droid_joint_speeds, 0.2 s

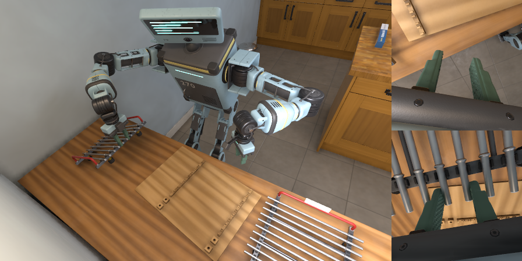R joints 129 26 -106 79 -70 76 140, 580 -121 999, 1 15 -99, -100 1 0, 36. L joints 114 80 -84 119 93 -95 -1, 400 402 982, 0 -1 -100, -65 -76 1, 38. Torso joints 427. Base. Camera 968 589 1754, -57 -41 -71, -52 85 -8

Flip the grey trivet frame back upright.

[-0.17, -0.69, -0.32, -0.29, -0.36, 0.05, 0.39, 1.00, 0.00, 0.00, 0.00, 0.01, 0.00, 0.00, 0.00, 0.65, 0.000, 0.000, 0.000, 0.00]
